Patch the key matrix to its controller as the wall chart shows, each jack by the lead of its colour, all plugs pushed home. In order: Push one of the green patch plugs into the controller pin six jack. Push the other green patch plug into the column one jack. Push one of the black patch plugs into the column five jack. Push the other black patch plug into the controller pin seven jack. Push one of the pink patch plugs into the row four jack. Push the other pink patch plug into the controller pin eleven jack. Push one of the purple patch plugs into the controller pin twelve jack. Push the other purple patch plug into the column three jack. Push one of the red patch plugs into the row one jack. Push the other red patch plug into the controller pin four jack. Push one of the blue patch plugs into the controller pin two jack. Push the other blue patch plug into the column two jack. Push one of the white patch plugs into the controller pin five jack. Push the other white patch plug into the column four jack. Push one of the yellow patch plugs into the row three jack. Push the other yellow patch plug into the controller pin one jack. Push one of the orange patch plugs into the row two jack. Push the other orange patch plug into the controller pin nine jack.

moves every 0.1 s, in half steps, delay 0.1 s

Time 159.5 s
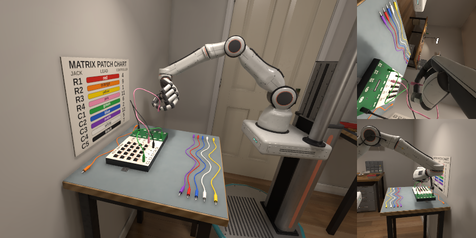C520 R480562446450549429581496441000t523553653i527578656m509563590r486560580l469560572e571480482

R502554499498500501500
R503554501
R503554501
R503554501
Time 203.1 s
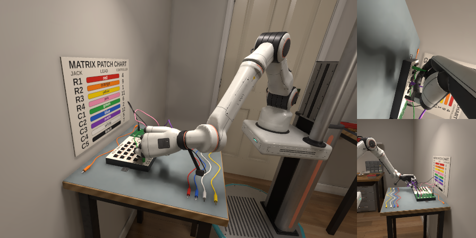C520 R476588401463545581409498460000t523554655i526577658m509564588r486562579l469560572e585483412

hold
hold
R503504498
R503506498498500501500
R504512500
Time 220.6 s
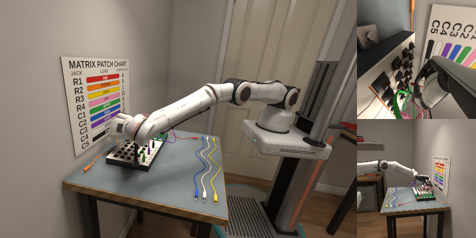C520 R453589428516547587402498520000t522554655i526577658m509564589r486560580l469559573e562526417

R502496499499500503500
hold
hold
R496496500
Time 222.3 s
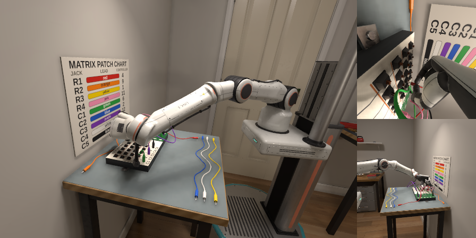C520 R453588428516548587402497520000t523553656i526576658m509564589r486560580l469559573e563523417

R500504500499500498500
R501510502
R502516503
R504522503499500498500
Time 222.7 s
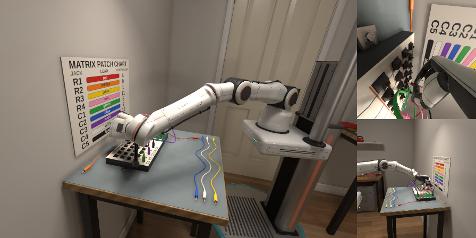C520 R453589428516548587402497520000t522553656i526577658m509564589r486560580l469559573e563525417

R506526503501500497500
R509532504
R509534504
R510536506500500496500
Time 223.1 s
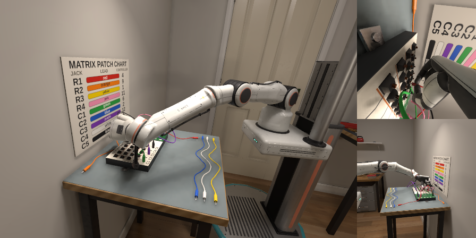C520 R453591428516547587402497520000t519554654i526577659m509564589r486560580l469559573e562527417

R508534507
R508532507
hold
hold
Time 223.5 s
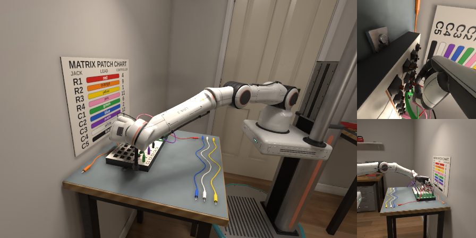C520 R453591428516546587402497519000t518555654i526577659m509564589r486560580l469559573e562529417

R506518506498500497500t509522491i505477487m500500501r500501500
R503504505496500497500t504504508i500496505m500500503r500499502l500500504
R501484502497500499500t505479520i497519515m500499508r500497509l502496507
R499464498497500499500t499468519i496531516m500498509r500497512l501498506
R497446490492500502500t499465512i497534511m500499507l500499503
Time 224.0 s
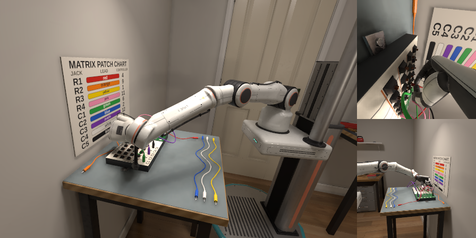C520 R453590427516548586402498519009t522544669i524587670m509563595r486558586l470556578e563525417

R495436471484500504500t500482503i498520504m500500508r500500506l500499502
R494440448475500505500t502492501i499507502m500500507l500500502
R493440438467498507500t502495500l500500502
R494434437464496509500t500498500i500499500l500500503
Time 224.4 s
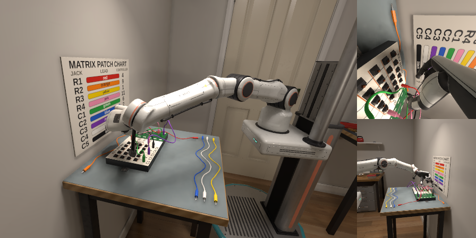C520 R450576416513563576402497519049t522518676i521614678m509562605r486557594l469556581e564518416

R499432445465494511500t499501500
R509442467479488512500t499503500
R519454489492484511500l501500501
R524460498499484510500
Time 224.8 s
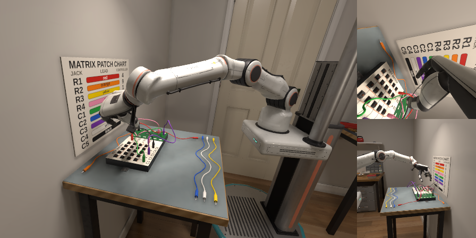C520 R451566408503575566401493513047t521519676i521613678m509562605r486557594l469556584e571496418

R529460507506480510500
R534464515511476512500
R539466520512474514500
R540470523514472513500
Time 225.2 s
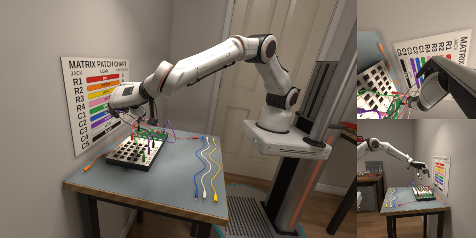C520 R457556410482569570402482493047t521519676i521613678m509562605r486557594l470556584e582477423

R542472527514466513500
R543474528512462514500
R545476532510460513500
R545480532508460510500
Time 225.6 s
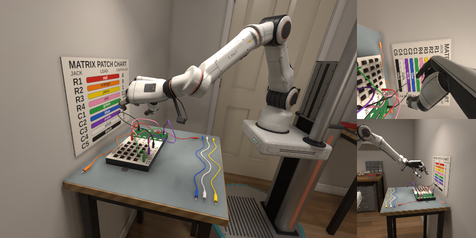C520 R464550415455559567411474463047t521519676i521613678m509562605r486557594l470556584e596461433

R541482532504462507500
R537484530500464504500
R534488529497466504500
R532488528497470502500
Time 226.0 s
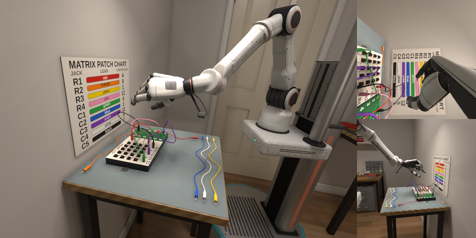C520 R472546419434555551427470439047t521519676i521613678m509562605r486557594l470556584e609451445

R529490527496472500500
R526490527493474499500
R524492526492476498500
R523492524492476498500
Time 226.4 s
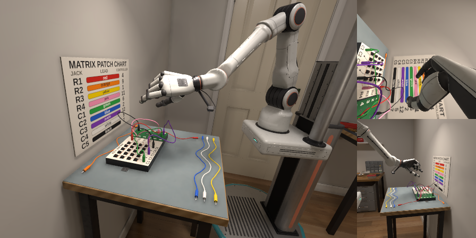C520 R477545423426556537439468427047t521519676i521613678m509562605r486557594l470556584e617448453

R524494526491478496500
R524496526490478494500
R521494525490478494500
R522496527487478493500
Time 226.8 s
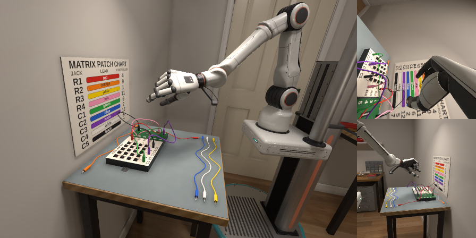C520 R483544427423561517454464419047t521519676i521613678m509562605r486557594l470556584e623446458

R525498528485478490500
R527500528486478487500
R531502531484474484500
R536506535481470478500
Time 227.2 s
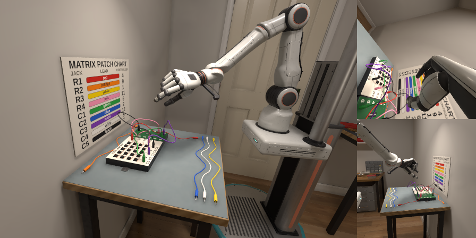C520 R489545431426567500464460416047t521519676i521613678m509562605r486557594l470556584e624446461

R540514542479468471500
R542520543480468463500
R545530544483468457500
R547536543487468452500
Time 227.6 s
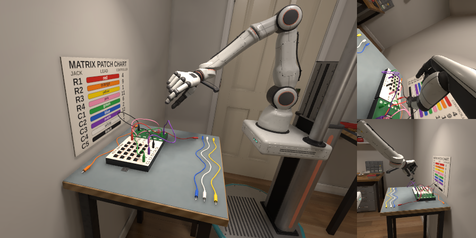C520 R502551439451582471475455414047t521519676i521613678m509562605r486557594l470556584e616448467

R548542542492466449500
R548548542499464448500
R547556540506464449500
R546560536514464451500
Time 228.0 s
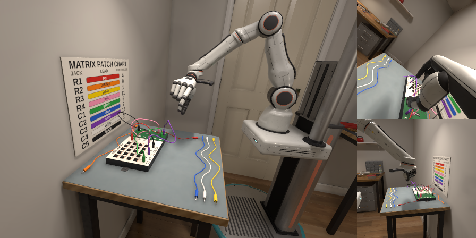C520 R515562447493593463482462409047t521519676i521613678m509562605r486557594l470556584e599455474

R544564533521466452500
R543566528526468456500
R541572525529470458500
R538574522531472462500
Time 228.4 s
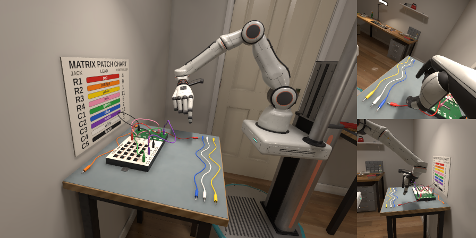C520 R526575454528594479493481402047t521519676i521613678m509562605r486557594l470556584e584465476

R530574517526478469500
R522570511521486479500
R513556507512492489500
R505536502
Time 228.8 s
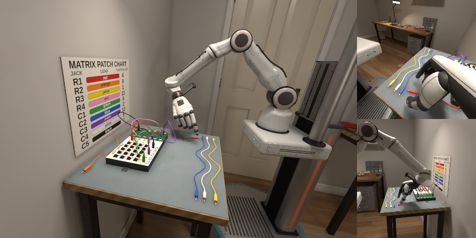C520 R533592459550586502504499400047t521519676i521613678m509562605r486557594l470556584e574475474

R503518501
R500504500501500502500
hold
hold
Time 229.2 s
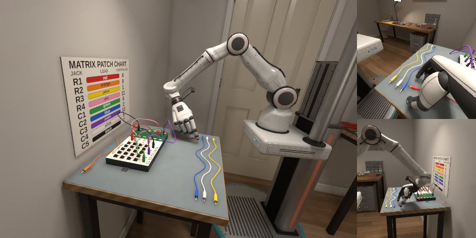C520 R533594459550586502505500400047t521519676i521613678m509562605r486557594l470556584e573476474

hold
hold
R503504501t500503497i500495492
R503510498t501508490i502490482
R503516498t501511481i502489481
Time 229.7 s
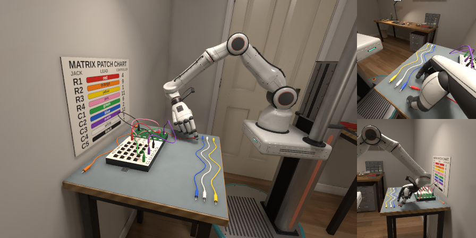C520 R533595459550586502505500400039t522524673i522606669m509562605r486557594l470556584e572477474

R503518498t501506486i502490488
R502520499t500502492i501490496
R502518499t501505495i501490499
R502518499t502511496i501494500
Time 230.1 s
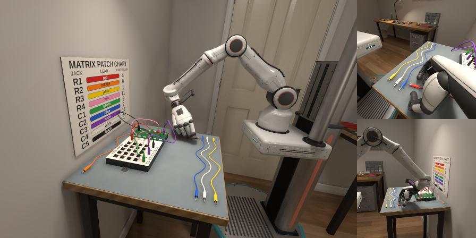C520 R533600459550586502505500400022t523533656i524591657m509562605r486557594l470556584e571479474

R503516498i501495500
R502512499t501507499
R500508500t500502500i500497500
R501504502t500501500
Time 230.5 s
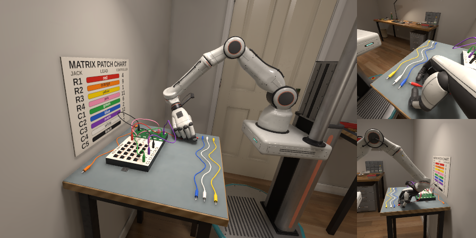C520 R533603458550586502505500400011t525542655i525587657m509562605r486557594l470556584e569481475

R503502501t500502500
Rt500504500
Rt500505498i501494497m500500498r500500498l500500499
Rt501512495i502487494m500499495r500500496l500500496
Rt502519491i504480490r500500496
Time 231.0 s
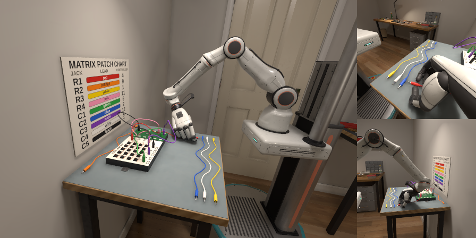C520 R533604458550587502505500400001t525549652i526581654m509562603r486557592l470556583e569481475

Rt502520491i504481490m500500495r500500496l501501496
Rt502517493i503484493m500500495r500500496l501501496
Rt501514494i502487495r500500496
Rt501512494i502490495m500500496r499501496l500501497
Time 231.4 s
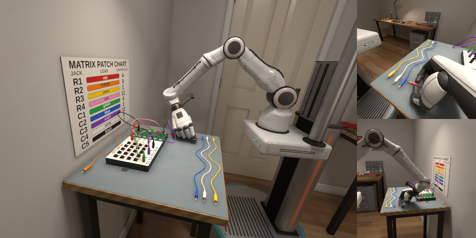C520 R533603458550587502505500400000t526552653i526578654m509561597r486557587l470557577e569481475

R503500501t501514492i503487493m500500496r499501496l500501497
R503498501t501516491i503485491m500500496r500501496l500501497
R503492501t502519490i503483490m500501496r500501496l500501497
R503478501t502514493i500486492m500501497r500501496l500501497
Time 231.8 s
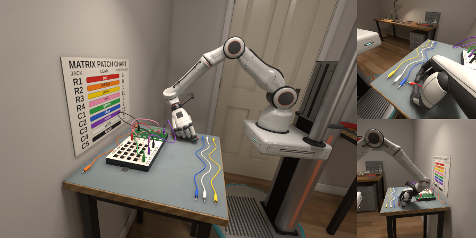C520 R533603458550586502505500400000t525552653i530577655m509562592r486558583l469558574e570480474

R502468499t502510495i499490495m500501496r499501496l500501497
R500468500t502506497i501494497m500501497r499502498l500501498
R502474499t501506497m500502498
R503484501m500501500r500503500l500500501
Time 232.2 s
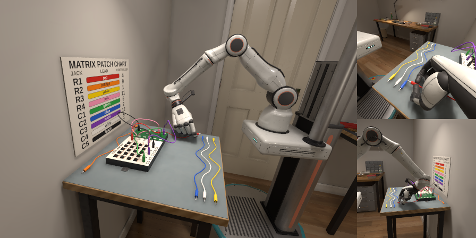C520 R533597458550587502505500400000t525552653i527577655m509563588r486560579l469560571e572477474

Rt501510496i501490496r500502500
hold
hold
hold
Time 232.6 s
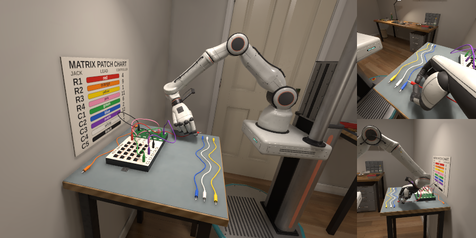C520 R534596458550587502505500400000t525552654i526577656m509564588r486562579l468559572e572477474

hold
hold
R500500500
hold
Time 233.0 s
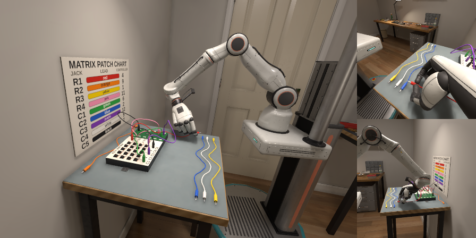C520 R534596458550587502505500400000t525552654i526577656m509564588r486562579l468559572e572477474

R502498499
hold
hold
R497490499500500504500
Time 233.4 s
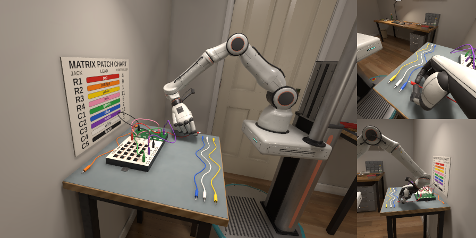C520 R533596458550587502505500400000t525552654i526577656m509564588r486562579l468559572e572477474

R489478497499498510500
R479460491499494519500
R470444487499492526500
R460428486496490534500
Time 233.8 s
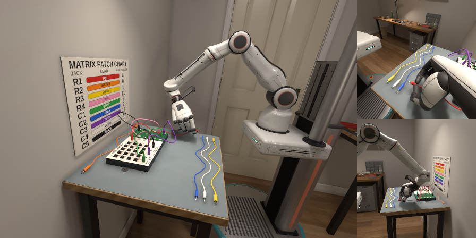C520 R529590457541591503508500400000t525552654i526577656m509564588r486562579l468559572e578470472

R450422484493488541500t502511495i502489493m500500501
R447422484492486543500t502514494i503487492
R446428482490486544500t502516492i503484490
R445434480489486545500t503518491i504482489
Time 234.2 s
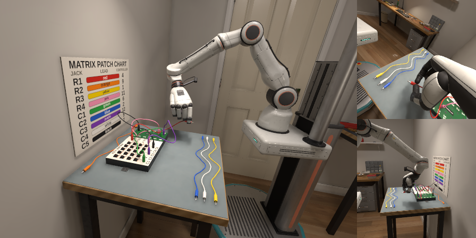C520 R516574453510599501518499402000t525553654i527577656m509564589r486562579l468559572e589461469

R445440483487486546500t503520489i502480486
R445448483487486546500t504522488i503478485
R446456485485486547500
R446464485484486545500
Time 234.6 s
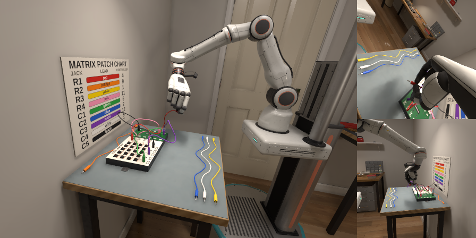C520 R500561448472595489530498405000t525553654i526577656m509564589r486562579l468559572e596456468

R444470486481486545500
R444478486481488545500
R444486486480488543500
R444494486479486544500
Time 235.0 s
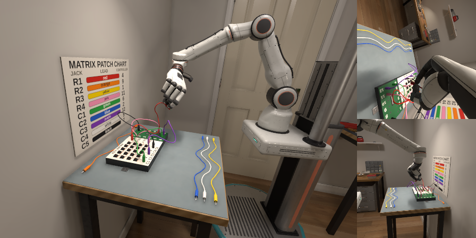C520 R487555444447581475539498408000t525553654i526576656m509564589r486562579l468559572e594457470

R444504486478486542500
R450514489479488537500
R460524490482490533500
R473536492486494524500
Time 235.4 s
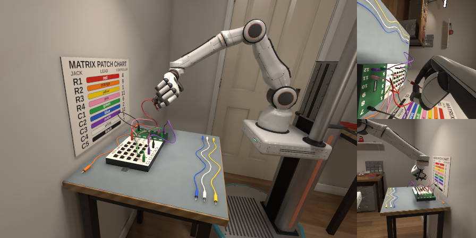C520 R473556439429555457550497414000t525553654i526576656m509564589r486562579l468559572e585464474

R485546494492496514500
R495550498495498507500t503521489i504480485l501500500
R500552500t503516492i504483489m500501499r500501499l501501499
R503552501t502512494i503487491m500501497r499501498l500501498
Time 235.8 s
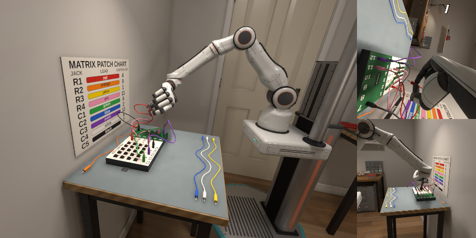C520 R470567438426548453552496415000t525553654i527576656m509564589r486562579l469560571e578471476

R504556500t502509496i502490493m500501498l500501499
R503556501t501511495i502489494m500499500r499500500l501500501
R503552501m500499502l501499501
R503546501r500499501l501499501
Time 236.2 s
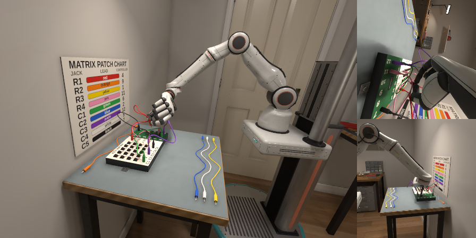C520 R470579438426548453552496415000t525552654i528577656m509564587r485562578l468560571e573477477

R503538501
R503526501
R503516501l501500501
Rt502514494i501487493
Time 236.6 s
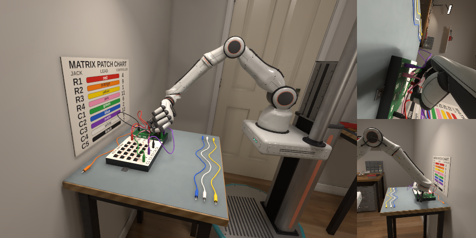C520 R470586438426548453552496415000t525553654i528577657m509564588r485561579l468560572e570480478

Rt501511495i500489494
hold
Rt502512495i502488494
hold
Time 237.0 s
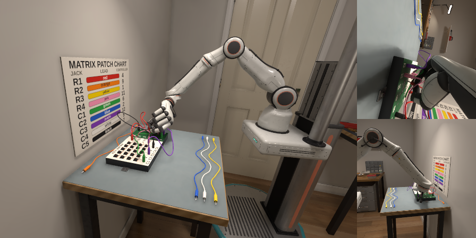C520 R470586439426548453552496415000t524553655i526577657m509564588r485561579l468560572e570480478

R501500497503500501500
R498502492505500502500
R499504489505500502500
R501506493
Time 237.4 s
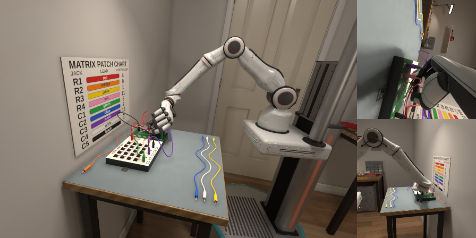C520 R470587437426549454552499415000t524553655i527577657m509564588r485561579l468560572e570480476

R504506500
R508506507t502515493i502485491
R509506511t503517491i502483489
R509504511t504520490i503480488
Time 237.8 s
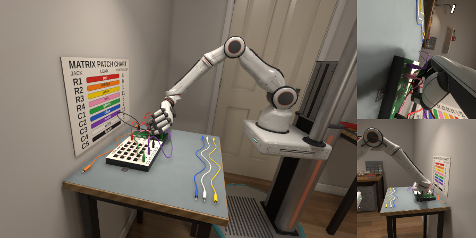C520 R470587438426549455552500415000t523553655i527577658m509564588r485561579l468560572e571480477

R510506510499500498500t505522488i504478485
R510504506497500499500t505524487i502476484
R510504501497500499500t506525486i504475483
R507508501
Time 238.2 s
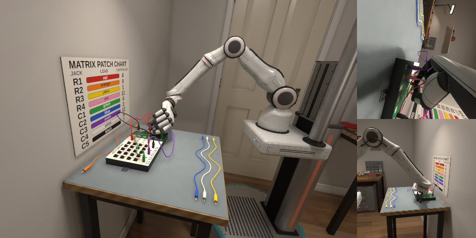C520 R472588439426549454552498414000t522554654i527577658m509564588r485561579l468560572e571480478

Ri505474482
R506508499
R506508499
hold
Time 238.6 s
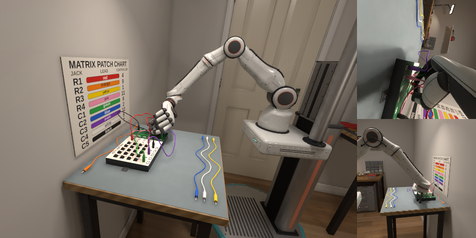C520 R472588439426549454552498414000t521554655i526577659m509564588r485561579l468560572e571480478

hold
R505510502
R507512501
R507514501
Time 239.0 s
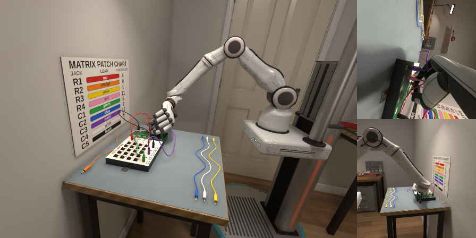C520 R472588439426549454552498414000t521554655i526577659m509564588r485561579l468560572e571480478

R507514501
R507514501
hold
hold
R507506501
